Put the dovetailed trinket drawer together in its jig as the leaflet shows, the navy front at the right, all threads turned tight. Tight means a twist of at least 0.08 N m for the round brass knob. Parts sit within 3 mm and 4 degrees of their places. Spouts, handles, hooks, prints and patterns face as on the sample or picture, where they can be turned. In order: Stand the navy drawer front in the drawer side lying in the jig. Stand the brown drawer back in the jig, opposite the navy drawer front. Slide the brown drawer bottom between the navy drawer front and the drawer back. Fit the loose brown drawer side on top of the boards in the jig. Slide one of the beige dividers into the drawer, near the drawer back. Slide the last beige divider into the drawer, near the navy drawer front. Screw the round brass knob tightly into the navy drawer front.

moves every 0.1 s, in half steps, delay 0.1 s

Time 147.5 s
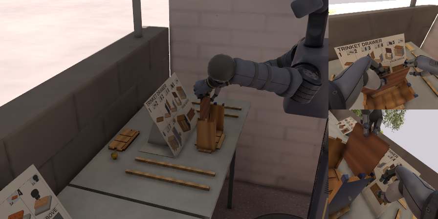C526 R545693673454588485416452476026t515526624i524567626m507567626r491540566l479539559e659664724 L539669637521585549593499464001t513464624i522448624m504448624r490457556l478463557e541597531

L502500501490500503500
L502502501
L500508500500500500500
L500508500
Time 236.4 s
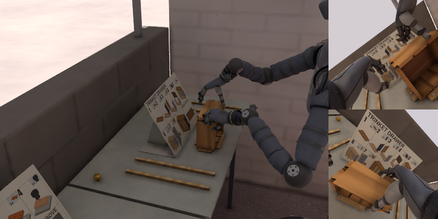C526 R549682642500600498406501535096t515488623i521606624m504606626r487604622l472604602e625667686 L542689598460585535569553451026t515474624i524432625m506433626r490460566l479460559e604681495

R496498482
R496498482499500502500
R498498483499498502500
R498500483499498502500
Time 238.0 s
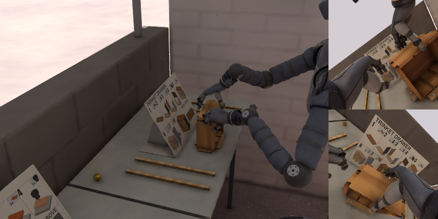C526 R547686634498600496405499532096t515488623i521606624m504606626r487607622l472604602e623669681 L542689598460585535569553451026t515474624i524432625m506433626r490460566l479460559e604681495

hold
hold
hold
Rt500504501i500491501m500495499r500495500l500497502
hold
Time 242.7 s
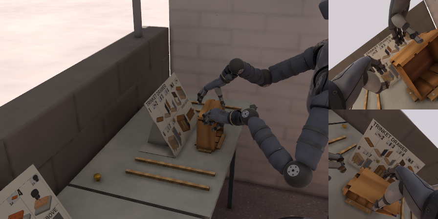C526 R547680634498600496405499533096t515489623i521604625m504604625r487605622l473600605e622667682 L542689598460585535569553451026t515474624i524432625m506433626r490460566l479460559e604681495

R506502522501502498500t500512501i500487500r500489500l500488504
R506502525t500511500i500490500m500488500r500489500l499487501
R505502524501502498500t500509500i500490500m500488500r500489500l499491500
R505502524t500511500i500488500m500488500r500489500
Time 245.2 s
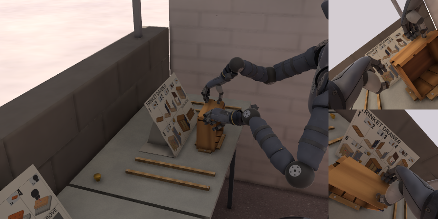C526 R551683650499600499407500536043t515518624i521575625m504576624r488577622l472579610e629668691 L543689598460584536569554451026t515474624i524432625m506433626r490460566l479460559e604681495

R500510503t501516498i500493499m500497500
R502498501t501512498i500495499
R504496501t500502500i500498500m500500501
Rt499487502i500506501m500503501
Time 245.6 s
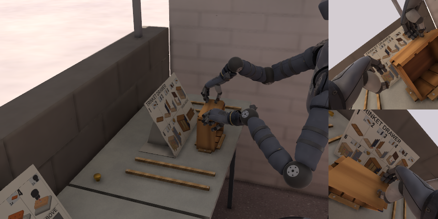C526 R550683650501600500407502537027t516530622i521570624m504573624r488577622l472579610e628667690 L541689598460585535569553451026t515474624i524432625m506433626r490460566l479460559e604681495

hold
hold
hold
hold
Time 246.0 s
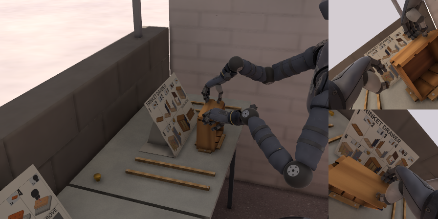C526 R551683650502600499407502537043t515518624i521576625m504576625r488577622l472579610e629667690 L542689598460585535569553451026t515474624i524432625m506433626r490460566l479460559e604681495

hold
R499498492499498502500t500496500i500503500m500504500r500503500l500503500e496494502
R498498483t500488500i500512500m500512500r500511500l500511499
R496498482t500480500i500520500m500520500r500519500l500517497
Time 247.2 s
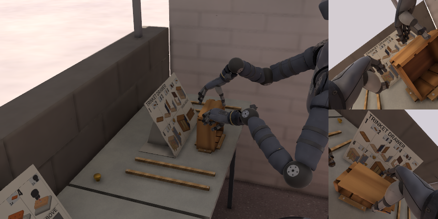C526 R549682641500600497406501534096t515488623i521605624m504606626r487607621l472604602e625667686 L542689598460585535569553451026t515474624i524432625m506433626r490460566l479460559e604681495

R496498482499498502500
R496498482499498502500
R496498482499498502500
R497498488
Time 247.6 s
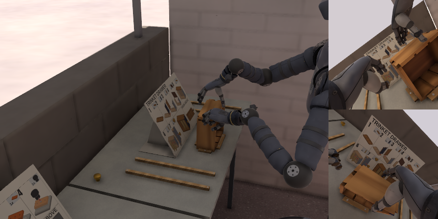C526 R548681637499600496405500532096t515488623i521606624m504606626r487607622l472604602e623667684 L542689598460585535569553451026t515474624i524432625m506433626r490460566l479460559e604681495

R499500494
R501500498
hold
R500500500
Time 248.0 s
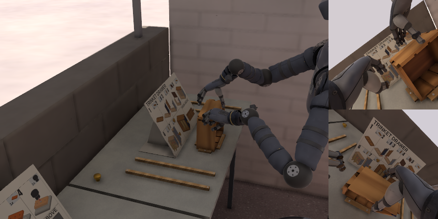C526 R547681635498600496405500532096t515488623i521606624m504606626r487607622l472604602e622667683 L542689598460585535569553451026t515474624i524432625m506433626r490460566l479460559e604681495

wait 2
R500514500
R500526500
R502530501
R502526501
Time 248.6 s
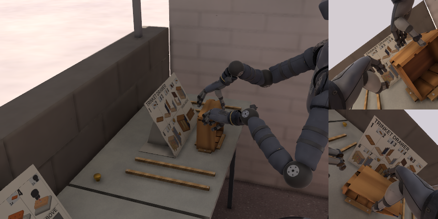C526 R547685635498600496405500532096t515488623i521606624m504606626r487607622l472604602e624669683 L542689598460585535569553451026t515474624i524432625m506433626r490460566l479460559e604681495

R500516500
hold
hold
hold
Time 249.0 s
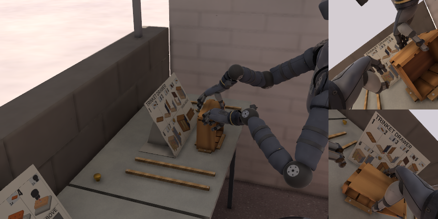C526 R547688635498600496405500532096t515488623i521606624m504606626r487607622l472604602e625670683 L542689598460585535569553451026t515474624i524432625m506433626r490460566l479460559e604681495

Rt500510502i500496502m500496500r500496500l500497502
Rm500495500r500495500
Rt500509501i500495501r500495500l500497502
Rt500501500i500494500m500496500r500495500l500497502
Rm500496500r500495500l500496502
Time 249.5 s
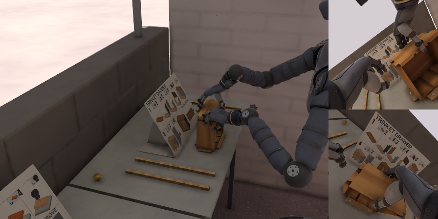C526 R547688635498600496405500532091t515496624i521601625m504602626r488602622l472601604e625670682 L542689598460585535569553451026t515474624i524432625m506433626r490460566l479460559e604681495

Ri500501500m500496500r500495500l500496502
Rm500495500r500495500
Rm500495500r500495500l500497501
Rt500503501i500499500m500501500r500499500
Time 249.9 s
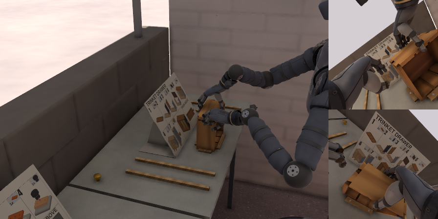C526 R547688635498600496405500532090t515494624i521601625m504597625r488596621l472597606e625670682 L542689598460585535569553451026t515474624i524432625m506433626r490460566l479460559e604681495

Rt500517502i500492501m500498500r500498500
Rt501531501i499486502m500495500r500497500
Rt501540499i499482502m500490500r500494501
Rt502537499m500489500r500493501
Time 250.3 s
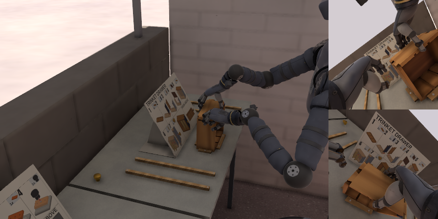C526 R547688635498600496405500532085t515498625i521597626m504597625r487597621l472595607e625670682 L542689598460585535569553451026t515474624i524432625m506433626r490460566l479460559e604681495

Ri500481502m500488500
Rt502537498
Rt501537498
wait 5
Ri499485501l501497502
hold
hold
Ri500485502l499501500
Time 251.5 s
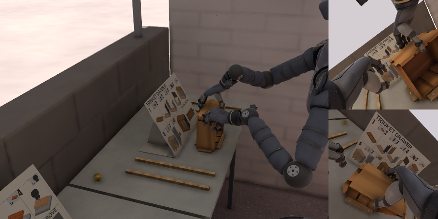C526 R547688635498600496405500532084t515498625i521597626m503597626r487596622l473592608e625670683 L542689598460585535569553451026t515474624i524432625m506433626r490460566l479460559e604681495

hold
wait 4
R502500501496502502500
R502498501496504502500
R501494498497504500500
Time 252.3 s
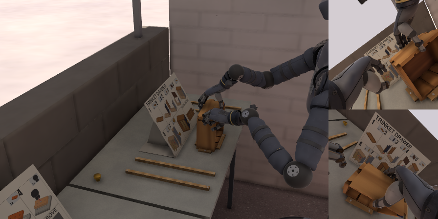C526 R548688635498600494405500532084t515498625i521597626m503597626r487596622l472594608e625670683 L542689598460585535569553451026t515474624i524432625m506433626r490460566l479460559e604681495

R499490494
hold
R498494496
R500498497
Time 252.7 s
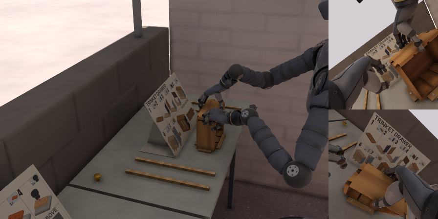C526 R547687635498600494406500533084t515498625i521598626m503597626r487597622l472594608e625671682 L541689598460585535569553451026t515474624i524432625m506433626r490460566l479460559e604681495

R501502498
hold
R501504498
R500506497
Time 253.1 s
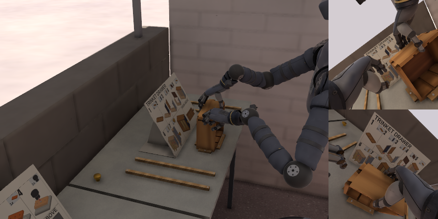C526 R547687634498600494406500533084t515498625i521598626m503597626r487597622l472594608e625671682 L542689598460585535569553451026t515474624i524432625m506433626r490460566l479460559e604681495

R498508499
R498510499497500500500
R500514500496500502500
R500518500
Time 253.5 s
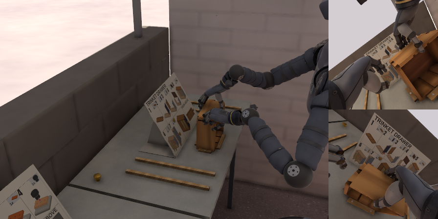C526 R547688634496600492406499533084t515498625i521597626m503597626r487596622l472594608e626672682 L542689598460584536569553451026t515474624i524432625m506433626r490460566l479460559e604681495

R499520502496502499500
R499522502l501500500
Rl501499500
Rl501498501
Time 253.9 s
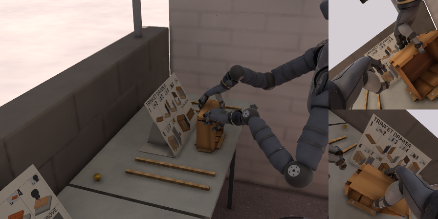C526 R547688634495599490406498534084t515498624i521597626m503597625r487596622l473595607e627672683 L542689598460584536569553451026t515474624i524432625m506433626r490460566l479460559e604681495

R500520500500500497500l500497501
Rl500495502
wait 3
R499510502497502500500
R499500502496502502500
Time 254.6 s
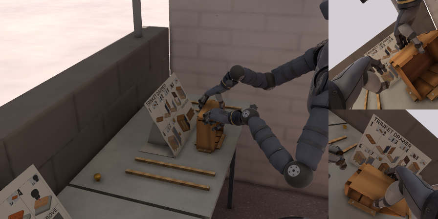C526 R547688634495599490406498534084t515498624i521597626m503597626r487596622l473594607e627672683 L542689598460584536569553451026t515474624i524432625m506433626r490460566l479460559e604681495

R498496499
R498492493497502500500e494492501
hold
R500496497
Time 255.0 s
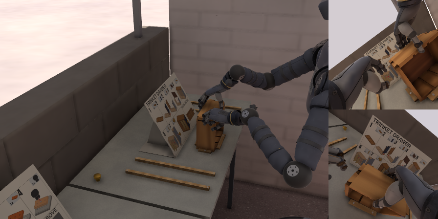C526 R547687634494599489406498534084t515498624i521597626m503597626r487596622l473594607e627672683 L541689598460585535569553451026t515474624i524432625m506433626r490460566l479460559e604681495

R501500498
R501504498
Rl499500500
R498504499500500500500
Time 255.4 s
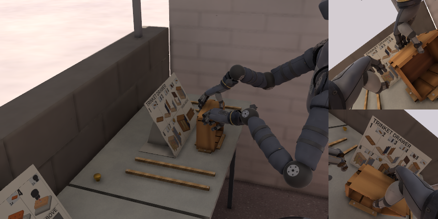C526 R547688633494599488406498534084t515498624i521597626m503597626r487596622l473594607e627672683 L542689598460585535569553451026t515474624i524432625m506433626r490460566l479460559e604681495

R498508499
R501508498l500498501
R500512500497502500500l500496501
R499516502l501495502
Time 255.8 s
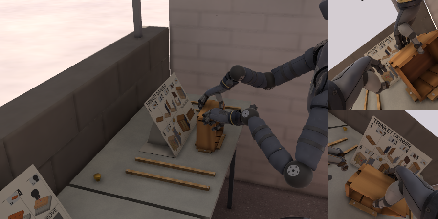C526 R547688633493599488406497534084t515498624i521597626m503597626r487596622l472595607e627672683 L542689598460585535569553451026t515474624i524432625m506433626r490460566l479460559e604681495

R499520502496500499500
R499522502494500501500
R500524500
Rl499498501
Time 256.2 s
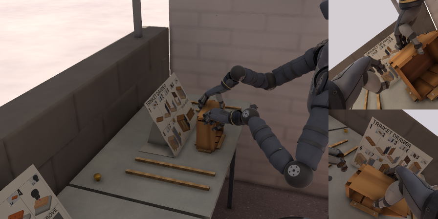C526 R547688633491599485406497534084t515497624i521597626m503596625r487596622l473595607e628673684 L542689598460584536569553451026t515474624i524432625m506433626r490460566l479460559e604681495

Rl498497501
Rl498496502
Rl498494502
R499520502
Rl499495502
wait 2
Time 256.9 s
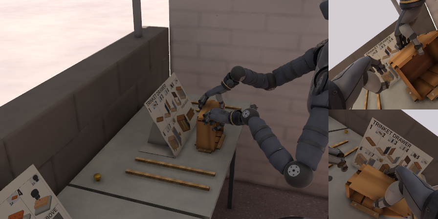C526 R547688633491598485406496534084t515497624i521597626m503596625r487596622l472595607e629673684 L542689598460584536569553451026t515474624i524432625m506433626r490460566l479460559e604681495

R499510502497502500500
R499500502496502502500
R498496499496502502500
R498492496
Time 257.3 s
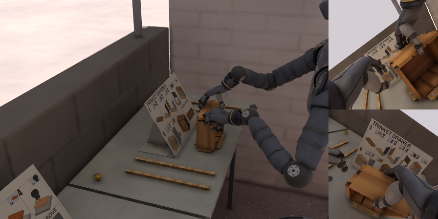C526 R547688633490598484406496534084t515497624i521597626m503596626r487596622l472595607e629674684 L542689598460585535569553451026t515474624i524432625m506433626r490460566l479460559e604681495

hold
hold
R498498499
R498502499499500502500
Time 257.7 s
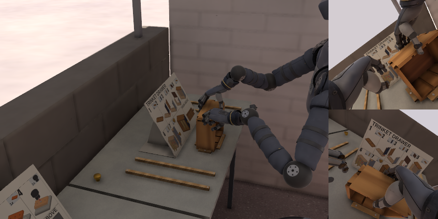C526 R547688633490598483406496534084t515497624i521597626m503596626r487596622l472595607e629674684 L542689598460585535569553451026t515474624i524432625m506433626r490460566l479460559e604681495

R501504498
R502504497500502500500
R501506498
R497508500
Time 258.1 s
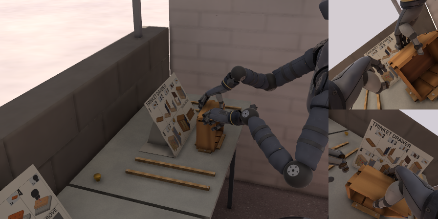C526 R547688633489598483406496534084t515497624i521597626m503596626r487596622l472595607e629674684 L542689598460585535569553451026t515474624i524432625m506433626r490460566l479460559e604681495

R497512500497500500500
R500514500496502502500
R499516502496502502500
R498520499494500501500
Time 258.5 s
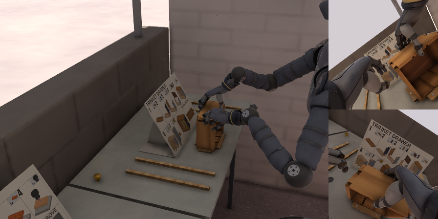C526 R547689633488598482406495534084t515497624i521597626m503596626r487596622l472595607e630675684 L542689598460585535569553451026t515474624i524432625m506433626r490460566l479460559e604681495

hold
hold
hold
hold
hold
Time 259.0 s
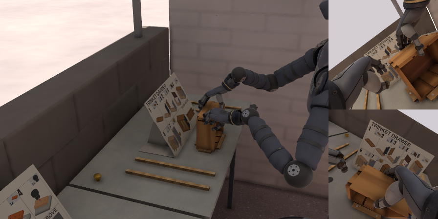C526 R547689633487597480406495534084t514497624i520597626m503596626r487596622l472595607e632676685 L542689599460585535569553451026t515474624i524432625m506433626r490460566l479460559e604681495

hold
R497508498t501519501i500493501m500495500r500497500l500499500
R498502499t500501500i500499500m500499500r500500501l500499500
R498502499500500500500t500499500i500502500m500502500r500502500l500501499
R500500500t500498500i500503500m500503500r500503500l500501500
R502494501t500498501i500504500m500504500r500504500l500502499
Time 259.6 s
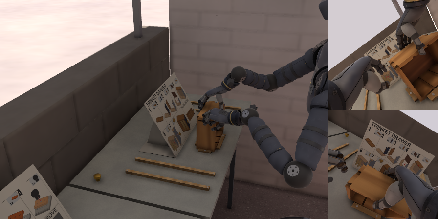C526 R547689633488597480406495534088t513494624i520597626m503596626r487596622l472596607e632675685 L542689598460585535569553451026t515474624i524432625m506433626r490460566l479460559e604681495

R500484503t501496500i500505499m500506500r500507500l500506497
R500470500m501505500r501506500l500506497
R500464500m501504500
R500476500i501500500l500502499
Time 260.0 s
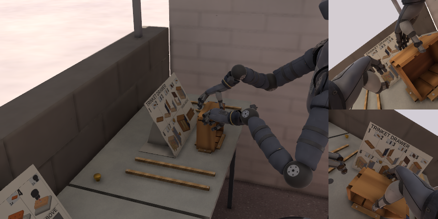C526 R547685633487597480406495534096t514490624i520603625m503603626r487603622l472601604e630674685 L542689598460585535569553451026t515474624i524432625m506433626r490460566l479460559e604681495

Rt501500500i501500500
hold
hold
R496500492504500498500t500507501i500495501m501497500r500497500l500497502
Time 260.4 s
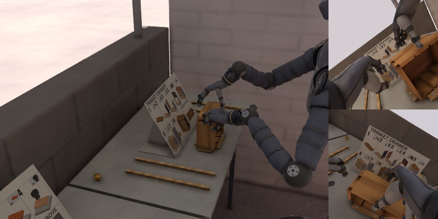C526 R547682634488597480406495534096t515490624i521603625m503604626r487604622l472603603e629673685 L542689598460585535569553451026t515474624i524432625m506433626r490460566l479460559e604681495

R492500484506502495500t500515501i500487501m501489500r500489500l500491504
R489500482508502493500i500487500r500489500l500491504
R489500482509502494500t500511500i500491500m500489500r500489500l500493503
R490500483509502494500t500510500i500491500m500489500r500489500l500492503
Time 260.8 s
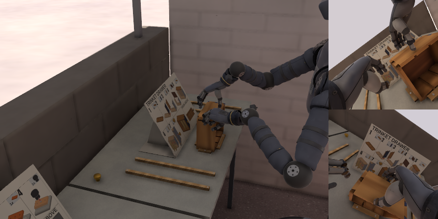C526 R545682631491598485406497535074t515504625i521590626m504594626r488594622l472595607e625671682 L542689598460585535569553451026t515474624i524432625m506433626r490460566l479460559e604681495

R490498483506500495500t500512500i500489500m500488500r500489500l500489502
R490500483508500493500t500510500m500488500r500489500
R489500482509502494500t500503500i500497500m500495500r500495500
R489500482509502494500t500502500i500496500m500494500r500495500l500495500
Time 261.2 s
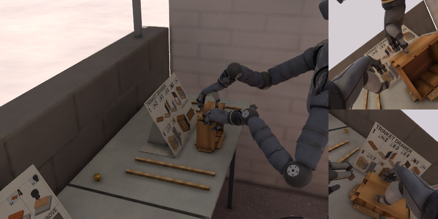C526 R543683627496600491406499535049t515515625i521579626m504580626r488581622l472583609e620669677 L542689598460585535569553451026t515474624i524432625m506433626r490460566l479460559e604681495

R490500483508500493500i500497499m500499499
R490500483506500495500t501512498i500491499m500496499
R492500484508502496500t500503499i500497499e482482481
R493500490505502496500t501513497i500493499m500495499
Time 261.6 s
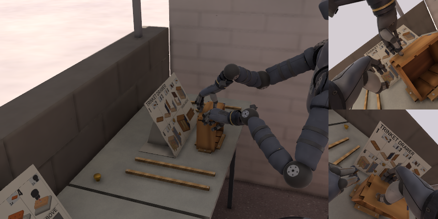C526 R541683623500600497407501536039t516521624i521574625m504577625r488578622l472579609e615666671 L542689598460585535569553451026t515474624i524432625m506433626r490460566l479460559e604681495

R495500494t499495501i500503501m500500501
R500500497501500498500i500504501m500501501
hold
hold
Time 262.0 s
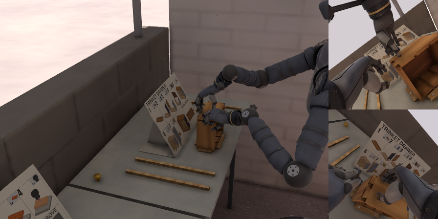C526 R540683622502600499407502537041t515519624i521575626m504576626r488577622l472579609e613663669 L542689598460585535569553451026t515474624i524432625m506433626r490460566l479460559e604681495

hold
R500508500
R500516500
R500522500
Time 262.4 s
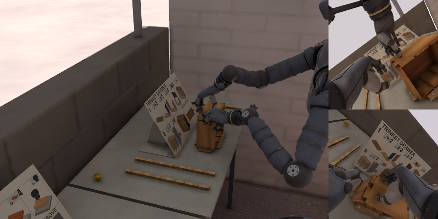C526 R540684622502600499407502537043t515518625i521576626m504576626r488577622l472579609e613664669 L542689598460585535569553451026t515474624i524432625m506433626r490460566l479460559e604681495

R502528501
R502536501
R502544501
R500546503
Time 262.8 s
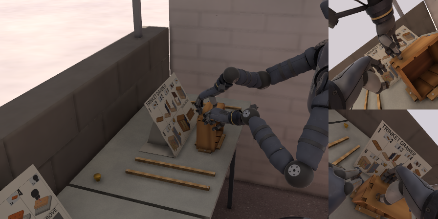C526 R540685622499600499407499537043t515517625i521575625m504575625r488577622l472579609e615665669 L543689598460584536569554451026t515474624i524432625m506433626r490460566l479460559e604681495

R499542504m499501500
R499528504t501500500
R500510503t501501500i500502501m499502501
R500496503
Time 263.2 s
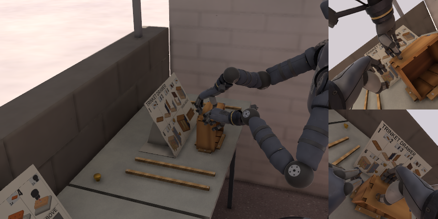C526 R540685622499600499407500537043t515517624i521575625m504576625r488577622l472579609e614665669 L542689598460584536569553451026t515474624i524432625m506433626r490460566l479460559e604681495

R500486503
R502484501m501500500
hold
Ri500499500
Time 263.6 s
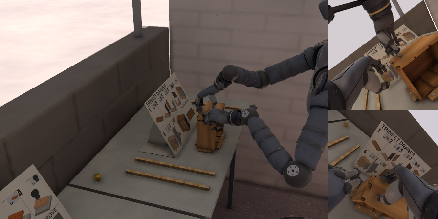C526 R540683622502600499407502537044t515518625i521577626m504577626r488577622l472579609e613664669 L542689598460585535569553451026t515474624i524432625m506433626r490460566l479460559e604681495

hold
hold
hold
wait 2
R510502530e511496536
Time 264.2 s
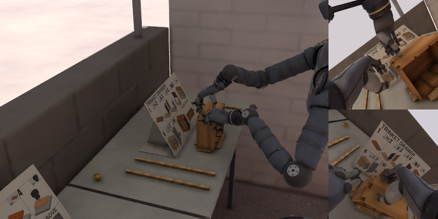C526 R540683622502600499407502537044t515518625i521576626m504577626r488577622l472579609e613664669 L542689598460585535569553451026t515474624i524432625m506433626r490460566l479460559e604681495

R523502560e521488568
R528502573e531492573
R527502570e534502561
R527502568e538506556
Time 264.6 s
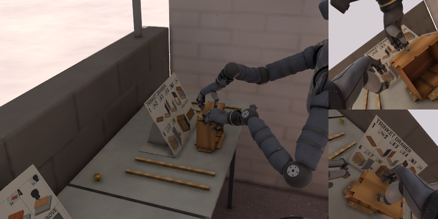C526 R545683634502600499407502537044t515518625i521576626m504577626r488577622l472579609e620663683 L542689598460585535569553451026t515474624i524432625m506433626r490460566l479460559e604681495

R524502561
R516502545
R511502526
R504510511
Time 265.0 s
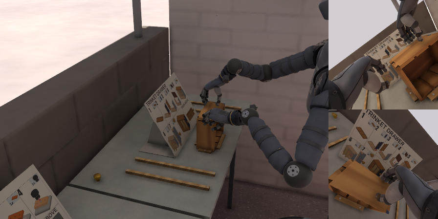C526 R549683645502600499407502537044t515518625i521576626m504577626r488577622l472579609e625663690 L542689598460585536569553451026t515474624i524432625m506433626r490460566l479460559e604681495

R500520503
R498522499
R501522498i500501500
R501530498
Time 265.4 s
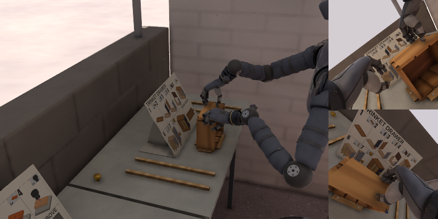C526 R549685647501600499407501537043t515518625i521575625m504577626r488577622l472579609e627665691 L542689598460584536569553451026t515474624i524432625m506433626r490460566l479460559e604681495

R501540498m500499500
R501542498t499499500
hold
R498542493
